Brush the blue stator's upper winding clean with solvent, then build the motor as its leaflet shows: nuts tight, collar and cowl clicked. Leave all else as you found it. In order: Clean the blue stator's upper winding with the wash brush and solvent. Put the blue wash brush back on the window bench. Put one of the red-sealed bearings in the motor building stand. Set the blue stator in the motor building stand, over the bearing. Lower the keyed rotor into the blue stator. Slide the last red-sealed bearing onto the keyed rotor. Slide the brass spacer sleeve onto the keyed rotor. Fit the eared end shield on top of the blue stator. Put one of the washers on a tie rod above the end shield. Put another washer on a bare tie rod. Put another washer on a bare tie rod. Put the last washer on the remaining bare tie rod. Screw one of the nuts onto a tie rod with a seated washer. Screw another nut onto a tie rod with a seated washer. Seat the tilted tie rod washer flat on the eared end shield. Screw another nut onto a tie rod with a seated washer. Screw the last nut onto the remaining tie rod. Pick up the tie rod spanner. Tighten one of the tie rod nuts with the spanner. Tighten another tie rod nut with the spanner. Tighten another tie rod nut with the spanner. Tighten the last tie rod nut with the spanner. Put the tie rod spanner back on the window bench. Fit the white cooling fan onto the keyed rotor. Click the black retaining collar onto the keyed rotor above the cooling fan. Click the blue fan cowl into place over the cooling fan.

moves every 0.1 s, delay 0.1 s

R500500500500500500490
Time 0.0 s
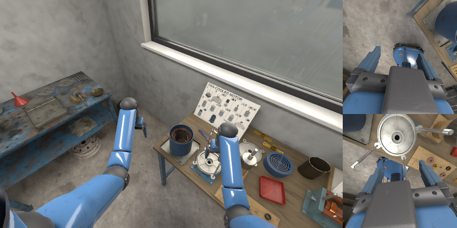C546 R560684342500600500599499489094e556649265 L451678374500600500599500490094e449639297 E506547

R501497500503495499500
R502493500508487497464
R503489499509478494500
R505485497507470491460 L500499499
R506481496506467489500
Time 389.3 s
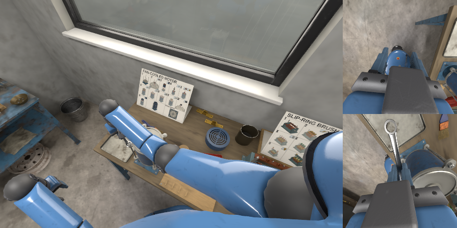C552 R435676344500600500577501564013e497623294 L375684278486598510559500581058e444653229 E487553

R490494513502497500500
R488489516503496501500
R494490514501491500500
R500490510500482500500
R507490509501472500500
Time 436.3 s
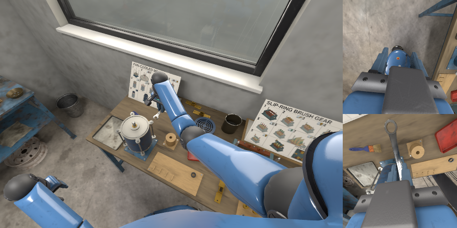C553 R486671384500600502588501453013e520623312 L375683278486598510559500581058e444653228 E487553

R499496494501462500500
R499496493501462500500
R499496493501462500500
R499497492502462499500
R498498491502462499500
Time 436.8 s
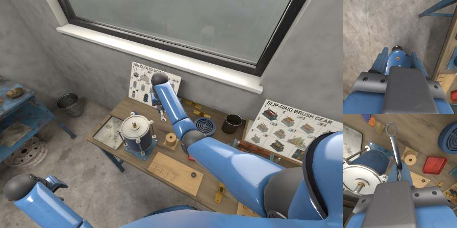C553 R486669381498600503597501523013e521626309 L375684278486599510559500581058e444653228 E487553

R497498491501461499500
R497498491501462499500
R497498491502462499500
R497499491502462499500
R497499490502462499500
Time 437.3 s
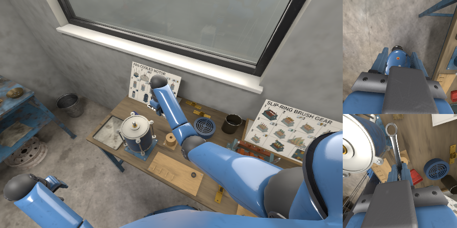C553 R484668376497600504556498583013e522630305 L375684278486599510559500581058e444653228 E487553

R496499490502462499500
R495499489502462498500
R495500489502462498500
R494499489503462499500
R494499489503462499500
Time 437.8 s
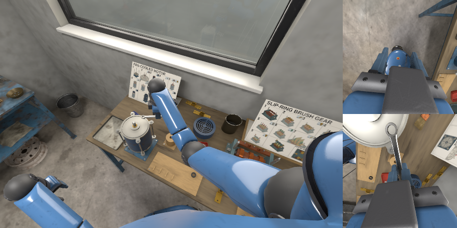C553 R482668370496600506487494599013e522633301 L375684278486599510559500581058e444653228 E487553

R493500489503462498500
R493499489503462498500
R493499489503462498500
R492499489504462498500
R491499489504462498500
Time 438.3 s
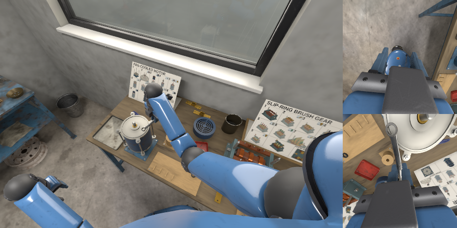C553 R478668364495600508424491564013e521636296 L375684278486599510559500581058e444653228 E487553

R491498489504462498500
R491498489504462498500
R490498490504462497500
R490498490504463497500
R491499490503464497500
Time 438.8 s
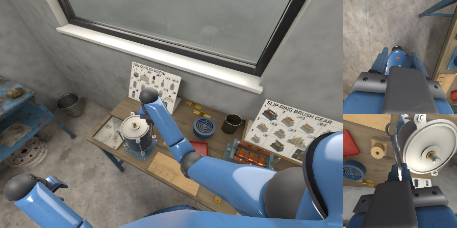C553 R472667359493599511400493496013e521638292 L375684278486599510559500581058e444653228 E487553

R493499491503469497500
R494499493502477498500
R497499496501487499500
hold
hold
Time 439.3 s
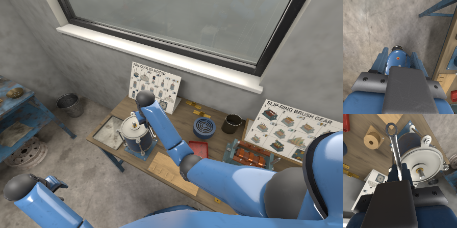C553 R469667355492599511411498454013e520639290 L375684278486599510559500581058e444653228 E487553

B500499500
B496494500
B488485499
B480476499
B476471499
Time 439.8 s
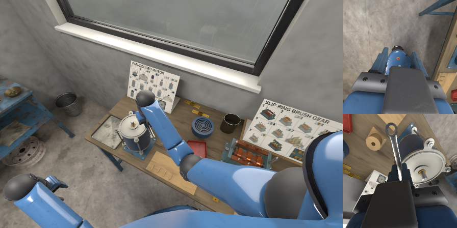C553 R470667354492599511411498455013e521638289 L376684277487599509559500581058e445653228 E487553

B476471499
B481476499
B488486500
hold
hold
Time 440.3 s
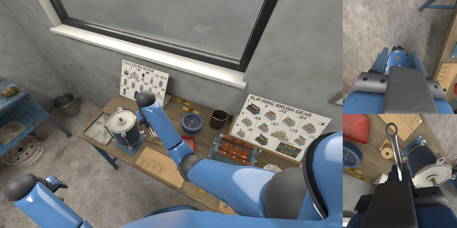C552 R468666356491599511411497455013e516639292 L373682279485598510559501581058e441653230 E487553

hold
hold
hold
hold
hold
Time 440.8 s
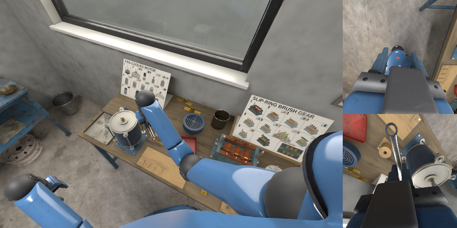C553 R469667355492599511411498455013e520639290 L375684278486599510559500581058e445653228 E487553

hold
hold
hold
R492501492500498499500
R485503481499497499500
